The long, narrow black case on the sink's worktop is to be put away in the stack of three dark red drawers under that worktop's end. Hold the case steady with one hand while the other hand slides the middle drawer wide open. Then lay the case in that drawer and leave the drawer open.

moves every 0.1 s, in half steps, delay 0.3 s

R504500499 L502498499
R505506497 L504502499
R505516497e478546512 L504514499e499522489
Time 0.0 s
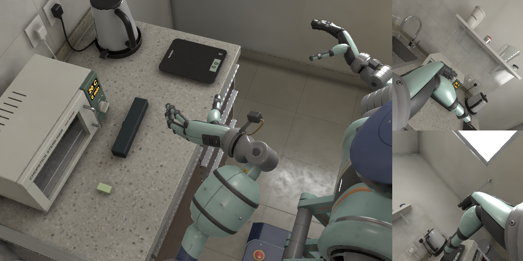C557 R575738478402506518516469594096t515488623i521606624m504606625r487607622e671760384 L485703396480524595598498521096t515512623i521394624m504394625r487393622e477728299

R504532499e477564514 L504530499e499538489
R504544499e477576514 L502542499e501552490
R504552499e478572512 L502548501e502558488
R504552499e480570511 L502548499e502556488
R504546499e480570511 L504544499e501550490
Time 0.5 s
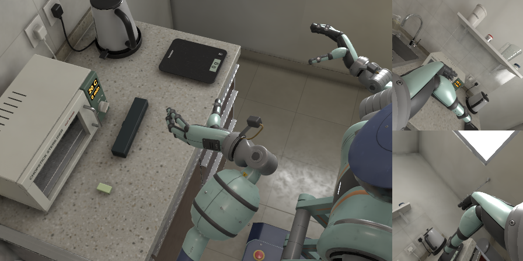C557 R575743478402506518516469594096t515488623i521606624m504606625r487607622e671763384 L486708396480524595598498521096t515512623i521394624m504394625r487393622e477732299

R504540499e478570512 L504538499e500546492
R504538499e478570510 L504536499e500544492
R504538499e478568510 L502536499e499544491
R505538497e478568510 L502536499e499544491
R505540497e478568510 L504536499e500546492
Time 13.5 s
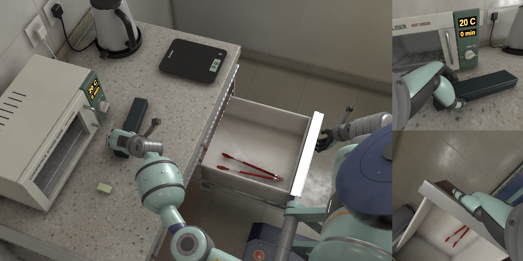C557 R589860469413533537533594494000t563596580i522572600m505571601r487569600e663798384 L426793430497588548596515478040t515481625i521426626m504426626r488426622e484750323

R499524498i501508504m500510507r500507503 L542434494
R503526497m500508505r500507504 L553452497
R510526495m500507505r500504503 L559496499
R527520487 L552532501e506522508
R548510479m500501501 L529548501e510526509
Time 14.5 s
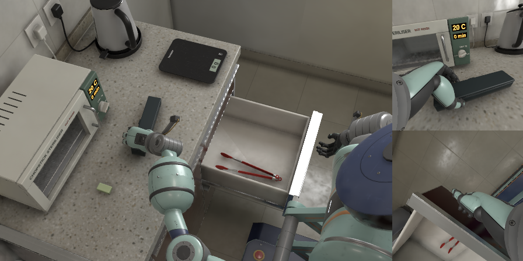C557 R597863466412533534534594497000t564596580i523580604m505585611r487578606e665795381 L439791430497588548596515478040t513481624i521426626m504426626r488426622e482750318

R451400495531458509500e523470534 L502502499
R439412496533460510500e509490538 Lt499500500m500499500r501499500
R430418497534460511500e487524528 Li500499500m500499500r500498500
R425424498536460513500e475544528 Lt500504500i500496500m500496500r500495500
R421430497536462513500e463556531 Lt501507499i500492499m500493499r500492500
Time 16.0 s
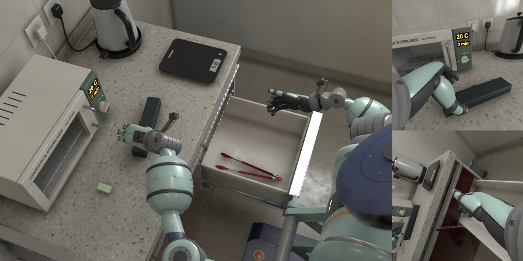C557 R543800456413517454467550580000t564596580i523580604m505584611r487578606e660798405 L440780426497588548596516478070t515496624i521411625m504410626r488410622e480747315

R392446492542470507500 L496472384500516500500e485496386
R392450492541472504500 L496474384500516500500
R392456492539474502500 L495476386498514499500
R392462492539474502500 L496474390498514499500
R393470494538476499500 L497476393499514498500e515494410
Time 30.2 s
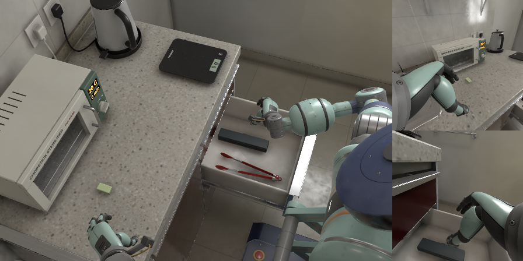C557 R538839483463588531539484591070t515504624i521589625m504589625r488590622e629789453 L436756340515588546582515444070t515496624i521411625m504410626r488410622e490737232

hold
hold
hold
hold
hold
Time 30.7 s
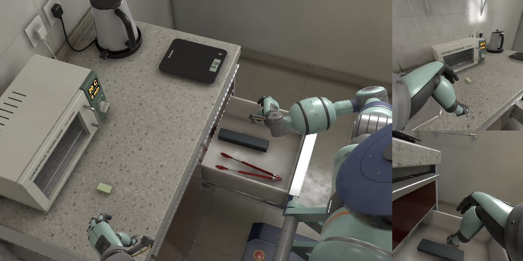C557 R538838483463588531539484591070t515504624i521589625m504589625r488590622e629788453 L436756340515588546582515444070t515496624i521411625m504410626r488410622e490737232

hold
hold
hold
hold
hold
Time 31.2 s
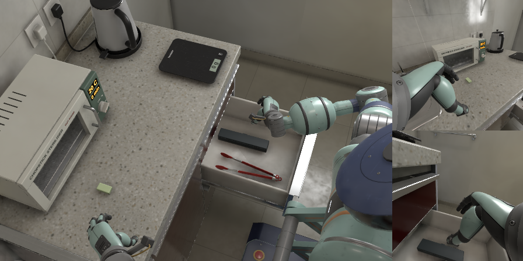C557 R538838483463588531539484591070t515504624i521589625m504589625r488590622e629788453 L436756340515588546582515444070t515496624i521411625m504410626r488410622e490737232

done
